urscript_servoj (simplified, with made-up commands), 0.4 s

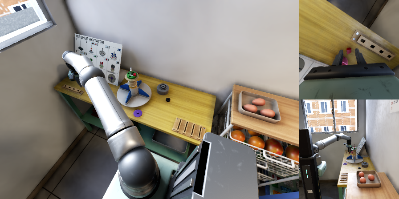R joints 36 73 20 37 -20 72 32, 667 -365 36, 0 0 -100, 82 57 0, 38. Torso joints 426. Camera -37 80 713, 25 -58 -77, -92 -40 0
servoj([0.6341, 1.2689, 0.3473, 0.6477, -0.3441, 1.2620, 0.5520])
rq_move(167)
set_torso([0.426])

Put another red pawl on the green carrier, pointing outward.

servoj([0.6329, 1.2872, 0.3431, 0.6439, -0.3439, 1.2455, 0.5513])
